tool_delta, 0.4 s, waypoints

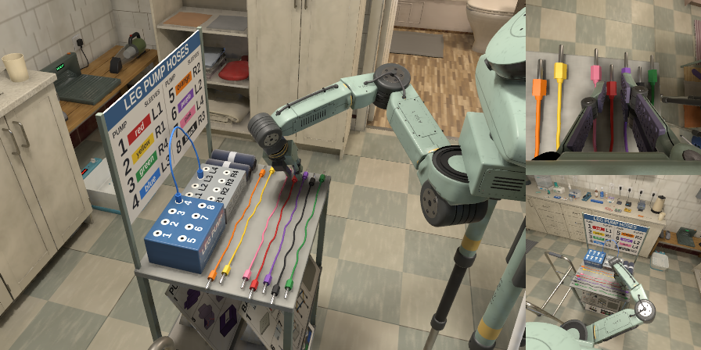R 84 818 1094, 34 84 42, 93 -24 -28, 22. Camera 858, 0 60 80, 100 1 0

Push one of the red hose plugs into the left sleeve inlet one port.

R493499513500500500500
